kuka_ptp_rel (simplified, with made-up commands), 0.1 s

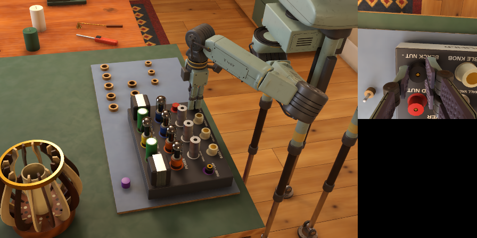R joints -86 103 64 136 62 98 122, 512 72 84, 1 0 -100, -5 100 0, 22. Torso joints 550. Base. Camera 881 1125 952, -22 -73 -65, -97 24 6

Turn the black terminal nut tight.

PTP_REL {A1 1.37, A2 -1.53, A3 -0.35, A4 -0.28, A5 0.57, A6 1.91, A7 9.76}
GRIP(11.1)
